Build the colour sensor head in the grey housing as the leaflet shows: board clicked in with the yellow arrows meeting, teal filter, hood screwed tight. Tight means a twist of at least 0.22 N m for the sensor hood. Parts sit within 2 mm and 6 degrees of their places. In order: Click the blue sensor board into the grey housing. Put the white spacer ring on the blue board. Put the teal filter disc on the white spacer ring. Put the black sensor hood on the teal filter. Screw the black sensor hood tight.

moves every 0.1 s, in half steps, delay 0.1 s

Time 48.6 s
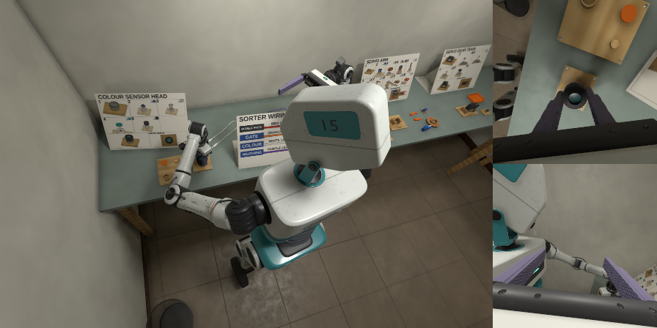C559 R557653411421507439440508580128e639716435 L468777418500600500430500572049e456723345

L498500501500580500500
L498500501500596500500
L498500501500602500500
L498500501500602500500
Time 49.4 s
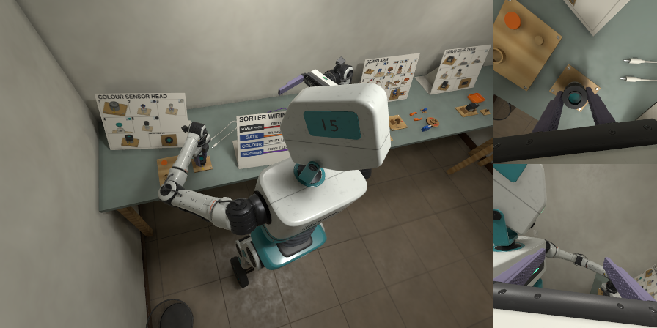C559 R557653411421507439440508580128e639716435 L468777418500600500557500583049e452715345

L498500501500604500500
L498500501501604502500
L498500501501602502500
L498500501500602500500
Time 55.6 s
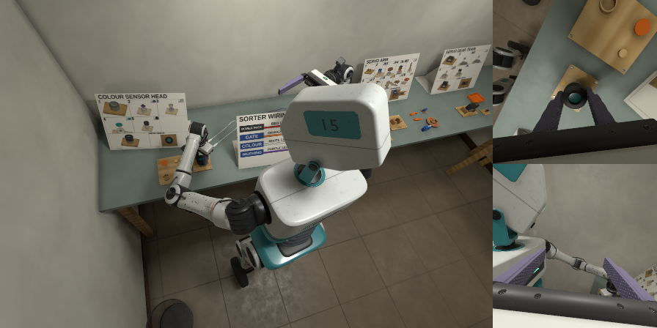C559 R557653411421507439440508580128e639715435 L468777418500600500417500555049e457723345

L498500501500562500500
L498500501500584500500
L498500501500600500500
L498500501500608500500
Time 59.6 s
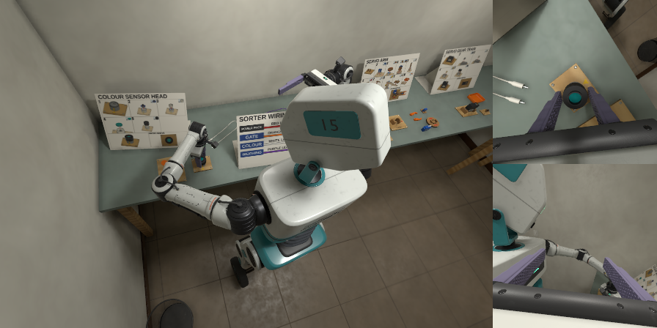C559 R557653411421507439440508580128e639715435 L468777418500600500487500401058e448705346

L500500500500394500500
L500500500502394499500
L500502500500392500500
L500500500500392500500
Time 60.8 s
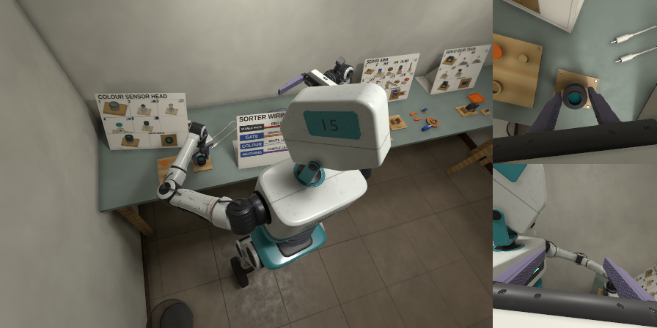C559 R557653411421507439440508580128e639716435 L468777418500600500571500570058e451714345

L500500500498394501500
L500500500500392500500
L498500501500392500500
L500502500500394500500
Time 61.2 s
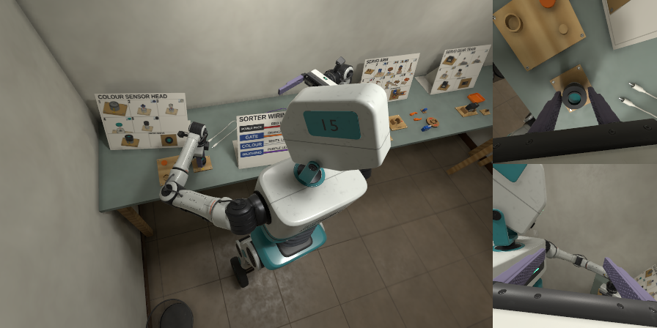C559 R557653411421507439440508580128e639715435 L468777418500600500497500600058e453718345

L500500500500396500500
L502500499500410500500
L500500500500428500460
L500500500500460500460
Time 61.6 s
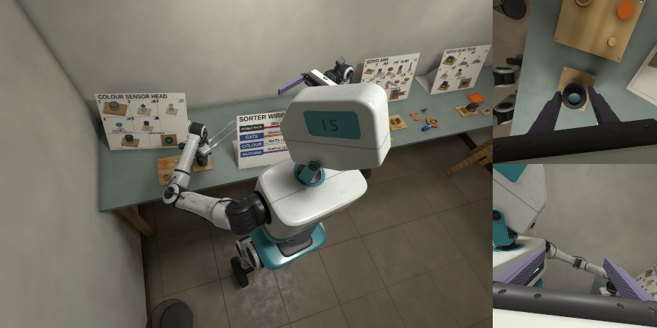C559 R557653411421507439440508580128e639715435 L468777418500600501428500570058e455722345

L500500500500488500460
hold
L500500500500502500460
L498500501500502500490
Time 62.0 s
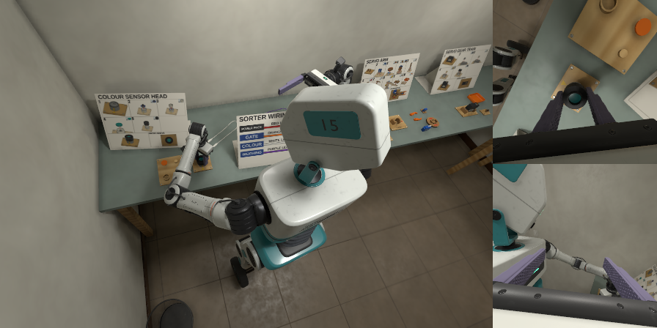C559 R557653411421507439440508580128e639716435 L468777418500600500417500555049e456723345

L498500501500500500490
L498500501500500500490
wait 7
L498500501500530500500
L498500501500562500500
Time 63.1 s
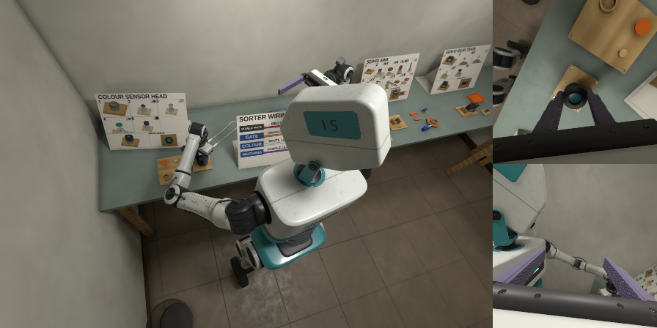C559 R557653411421507439440508580128e639716435 L468777418500600500417500556049e456722345

L498500501500584500500
L498500501500600500500
L498500501500606500500
L498500501500608500500
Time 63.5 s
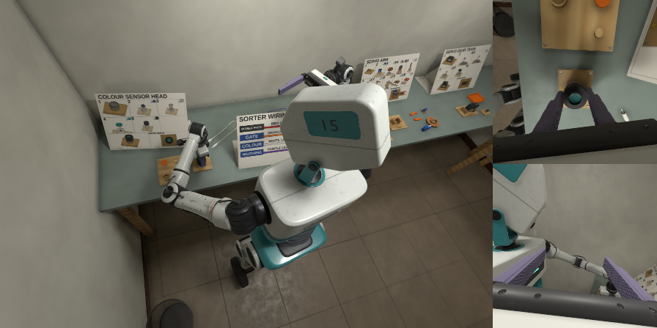C559 R557653411421507439440508580128e639716435 L468777418500600500464500593049e454719345

L498500501500608500500
L498500501500606500500
L498500501500606500500
L498500501500608500500
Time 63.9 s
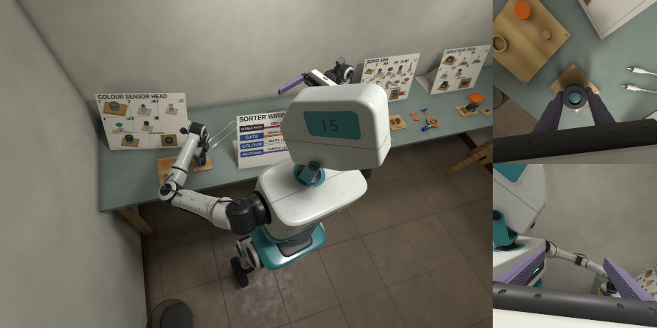C559 R557653411421507439440508580128e639716435 L468777418500600500544500590049e452715345

L498500501500608500500
L498500501501608502500
L498500501501606502500
L498500501500606500500
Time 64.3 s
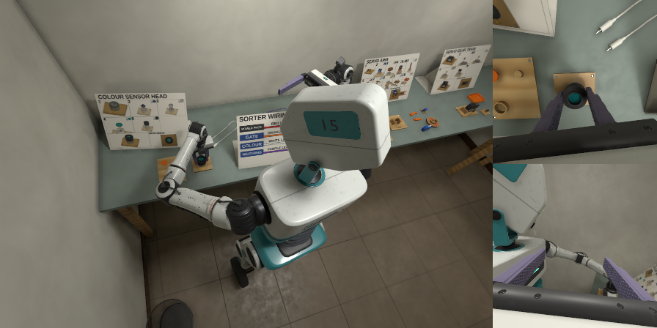C559 R557653411421507439440508580128e639716435 L468778418500600500596500528049e450712345

L498500501500608500500
L498500501500608500500
L498500501500606500500
L498500501500606500500
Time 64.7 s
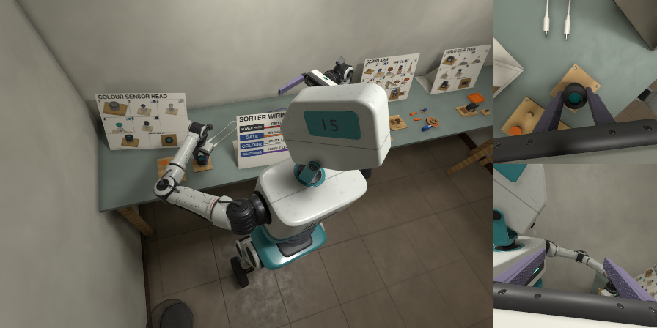C559 R557653411421507439440508580128e639716435 L468778418500600500586500449049e449709346

L498500501500608500500
L498500501500608500500
L498500501500608500500
L498500501500606500500
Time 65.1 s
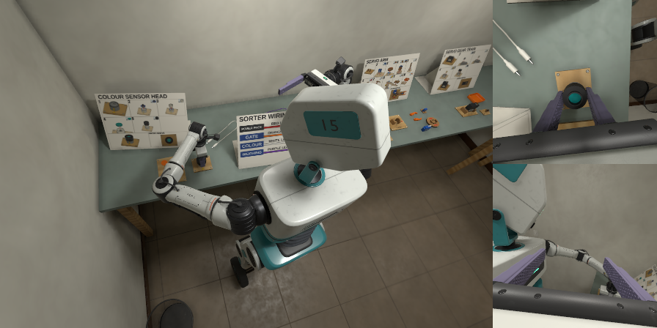C559 R557653411421507439440508580128e639716435 L468778418500600500521500402049e448706346

L498500501500606500500
L498500501500608500500
L498500501500608500500
L498500501500604500500
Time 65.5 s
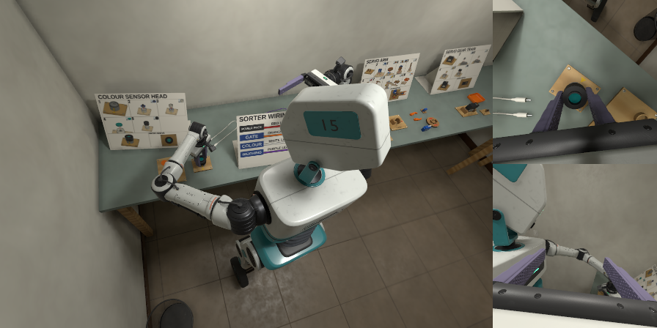C559 R557653411421507439440508580128e639716435 L468778418500600500442500418049e448704346

L498500501500590500500
L498500501500572500510
L498500501500542500509
L498500501500516500500
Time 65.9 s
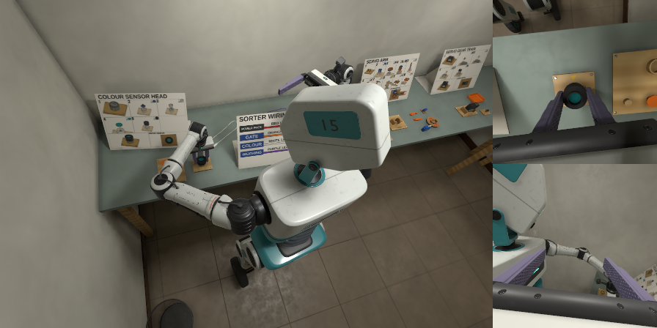C559 R557653411421507439440508580128e639716435 L468778418500600500404500473049e447702347

L498500501500502500500
L500500500500492500500
L502502499500470500500
L502502499500444500500
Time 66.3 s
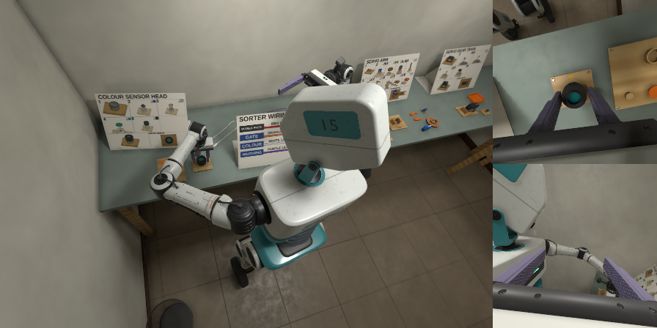C559 R557653411421507439440508580128e639716435 L468778418499600500402499478058e447702347

L500500500502422499500
L500500500502406499500
L500500500500400500500
L501500502500400500500
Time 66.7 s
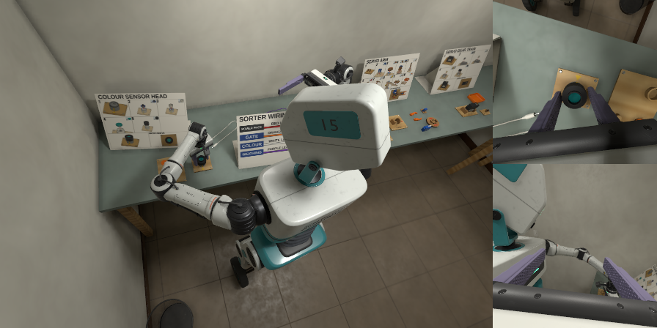C559 R557653411421507439440508580128e639716435 L468778418500600500429500429058e447703346

L500500500500398500500
L500500500500398500500
L500500500500400500500
L500500500500400500500
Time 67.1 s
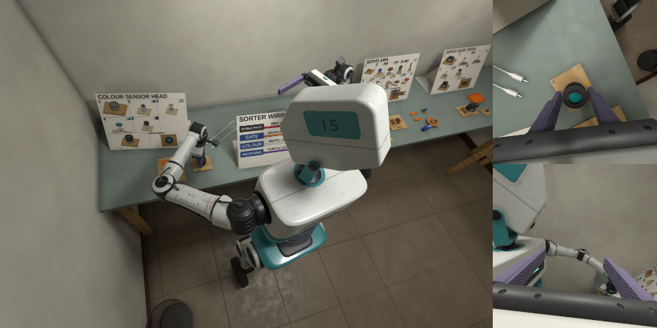C559 R557653411421507439440508580128e639716435 L468778418500600500500500400058e448706346

L500500500502400499500
L500500500502398499500
L500500500500398500500
L500500500500400500500
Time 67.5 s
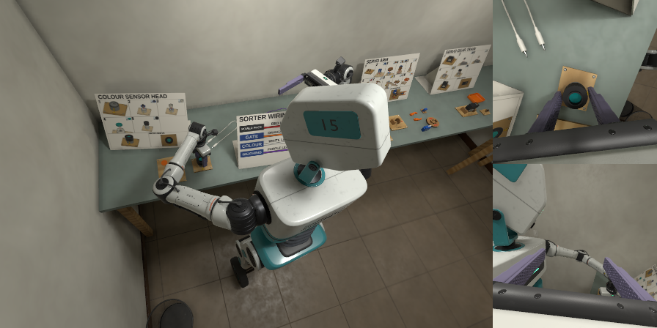C559 R557653411421507439440508580128e639716435 L468778418500600500570500429058e449708345

L500500500500400500500
L500500500500402500500
L501500502500414500500
L502502499500432500460
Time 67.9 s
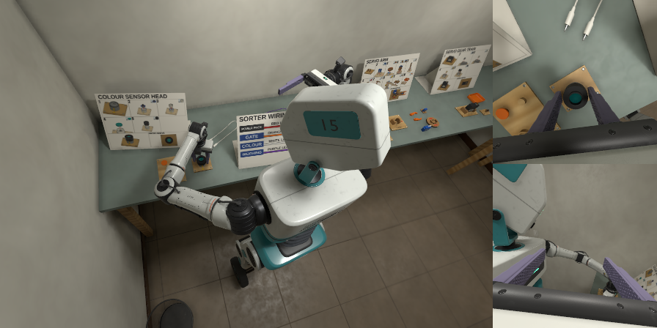C559 R557653411421507439440508580128e639716435 L468778418500600500600500497058e450710345

L500500500500462500460
L497500500500490500460
L500500500
L500500500501500502490
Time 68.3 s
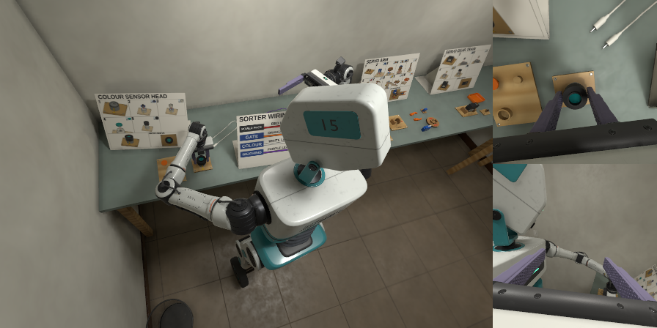C559 R557653411421507439440508580128e639716435 L468778418501600500596499529050e450712345

L500500500500500500490
L500500500498500501490
hold
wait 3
L500500500500530500500
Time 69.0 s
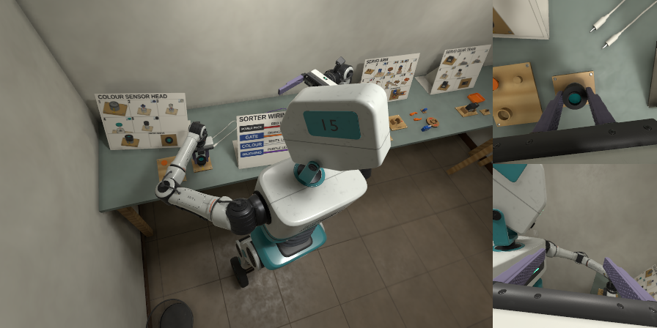C559 R557653411421507439440508580128e639716435 L468778418500600500596500529049e450712345

L500500500500562500500
L500500500501582502500
L497500500501594502500
L497500500500600500500
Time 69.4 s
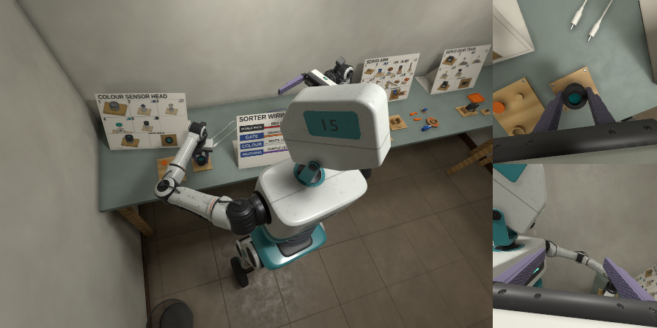C559 R557653411421507439440508580128e639716435 L468778418500600500599500489049e449710345

L497500500501600502500
L497500500501600502500
L497500500501600502500
L497500500501600502500
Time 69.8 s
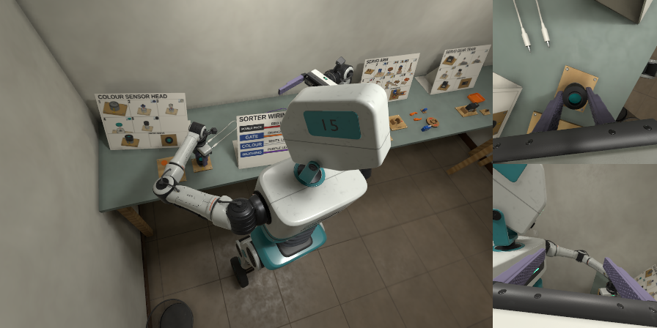C559 R557653411421507439440508580128e639716435 L469778418500600500564500423049e449707346

L497500500501600502500
L496500501501592502500
L497500502501584502500
L497500502500572500500
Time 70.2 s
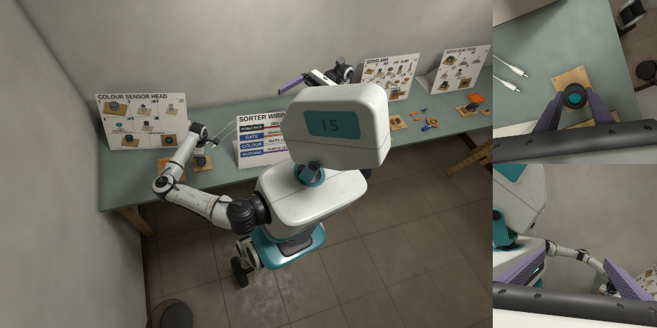C559 R557653411421507439440508580128e639716435 L469778418500600500494500400049e448705346

L497500502500562500500
L497500502500554500500
L497500502500548500500
L497500502500544500500
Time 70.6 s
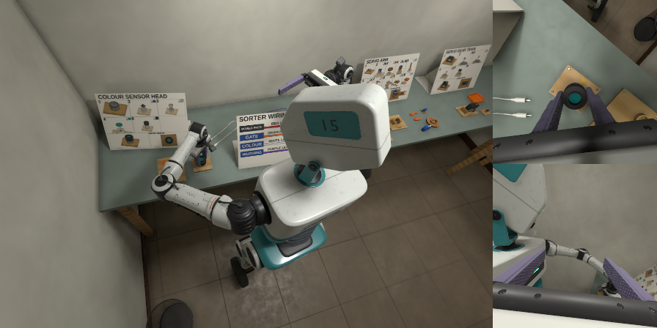C559 R557652411421507439440508580128e639716435 L469778418500600500448500415049e448704346

L497500502500542500500
L497500502500536500500
L497500502501530502500
L497500502501520502500
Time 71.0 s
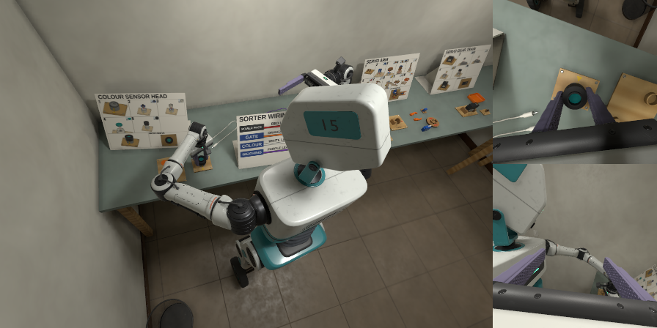C559 R557653411421507439440508580128e639716435 L469778418500600499425500434049e447703347

hold
hold
L498500501500502500511
hold
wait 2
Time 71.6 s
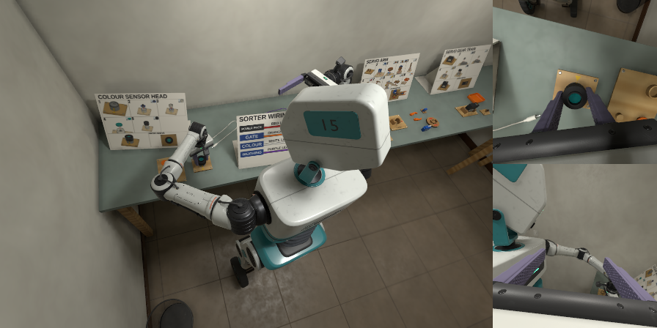C559 R557653411421507439440508580128e639716435 L468778418500600500420500440049e447703346

hold
hold
L501496502
L501480502
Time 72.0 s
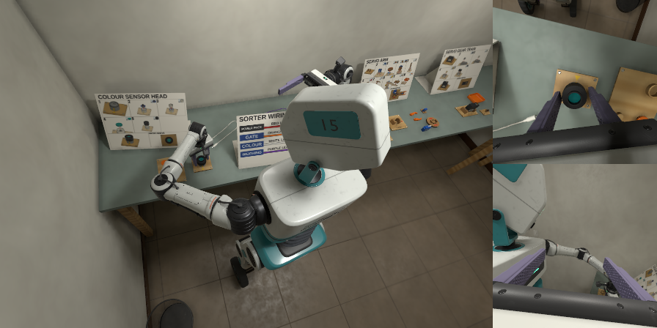C559 R557653411421507439440508580128e639716435 L468778418500600500420500440060e447703346

L500462500503500500510
L499448496506500501500
L501444492510500500500
L502448489520500503500
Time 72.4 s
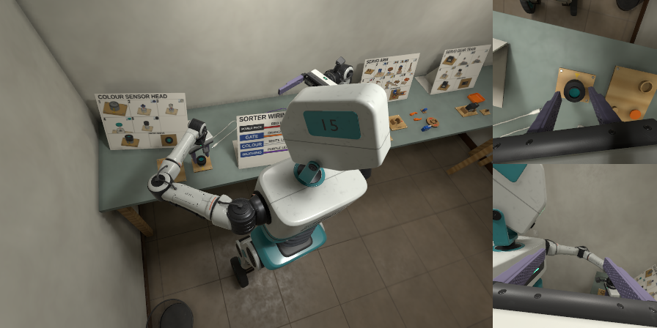C559 R557653411421507439440508580128e639716435 L468769418499600503420501440062e446700345

L504452485529500506500
L504454482534500505500
L503454480532500503500
L501454482532500503500
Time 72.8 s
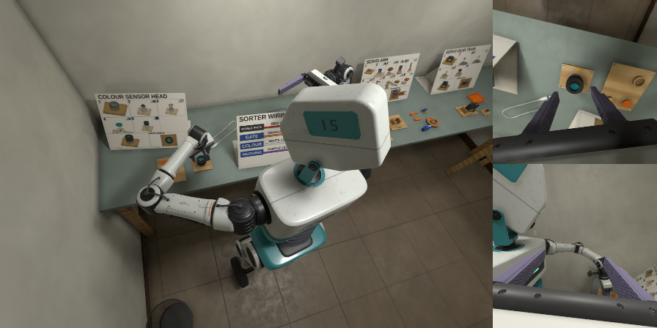C559 R557653411421507439440508579128e639716435 L469758414496597526419512442070e440696331

L502454483531500505500
L504460485528500504500
L503468488522500503500
L502482493
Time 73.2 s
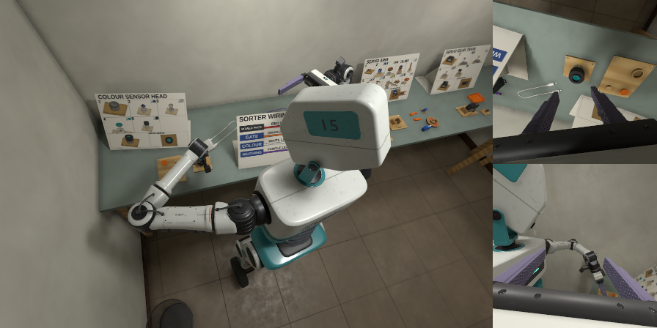C559 R557653411421507439440508579128e639716435 L469748410492588547419522446070e438693315

hold
L500500500500500500500
hold
hold
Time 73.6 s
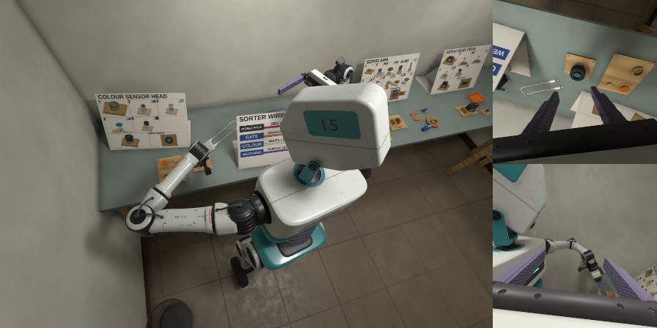C559 R557653411421507439440509580128e639716435 L470747410492586549419523446070e438692311

hold
hold
hold
hold
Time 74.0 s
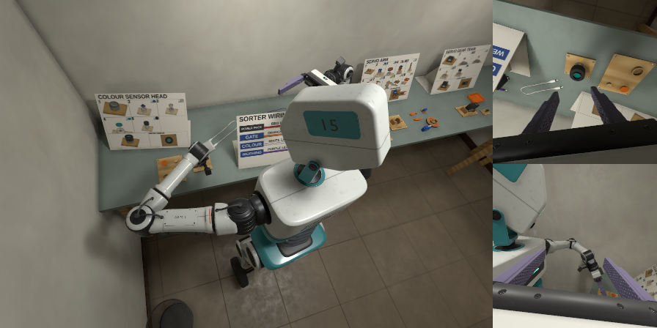C559 R557653411421507439440508580128e639716435 L470747410492587549419523446070e438692311

hold
hold
hold
hold
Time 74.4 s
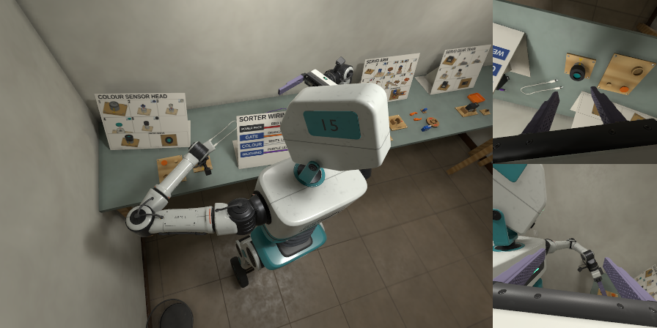C559 R557653411421507439440508580128e639716435 L470747410492587549419523446070e438692311

done
